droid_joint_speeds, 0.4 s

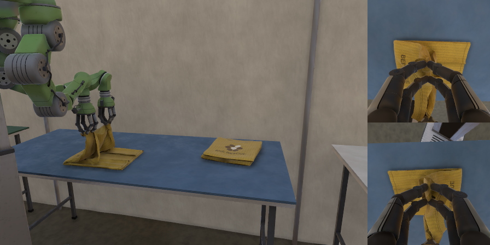R joints -39 -48 73 83 128 138 51, 299 -21 189, 0 0 -100, -44 90 0, 1, tips 18 -7 145, 18 10 146, -18 5 147, -18 -11 147. L joints -19 -15 66 55 130 134 -95, 471 63 189, 0 0 -100, 44 -90 0, 0, tips 18 3 147, 18 -12 146, -18 -5 148, -18 4 146. Torso joints 827. Base. Camera -342 -1241 548, 73 64 -24, 66 -75 -2

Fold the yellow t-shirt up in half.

[0.01, 0.00, 0.00, 0.00, 0.00, 0.00, -0.01, 1.00, 0.000, 0.000, 0.000, 0.000, 0.000, 0.000, 0.000, 0.000, 0.000, 0.000, 0.000, 0.000, -0.01, 0.01, -0.01, 0.00, 0.00, 0.00, 0.01, 1.00, 0.000, 0.000, 0.000, 0.000, 0.000, 0.000, 0.000, 0.000, 0.000, 0.000, 0.000, 0.000, 0.000, 0.000, 0.000, 0.000]
